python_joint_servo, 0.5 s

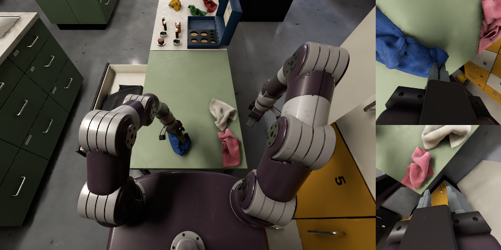R joints 19 34 23 97 0 26 -69, 434 -316 329, 0 0 -100, 77 -64 0, 41. L joints -9 47 67 38 39 47 -57, 399 29 185, -27 -42 -87, -49 -72 50, 7. Torso joints 843. Base. Head 0 60. Camera 10 -1 1029, 50 0 -87, 0 -100 0
right.servo_j([0.328, 0.598, 0.403, 1.686, -0.001, 0.450, -1.203])
right.gripper.move(0.041)
left.servo_j([-0.162, 0.822, 1.173, 0.669, 0.677, 0.821, -0.989])
left.gripper.move(0.007)
torso.move(0.843)
base.move(0.000, 0.000, 0.000)
head.move(0.000, 1.049)

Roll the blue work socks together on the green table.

right.servo_j([0.328, 0.594, 0.382, 1.705, -0.001, 0.455, -1.203])
left.servo_j([-0.082, 1.239, 0.537, 0.972, 0.701, 0.962, -1.194])
left.gripper.move(0.005)
torso.move(0.838)
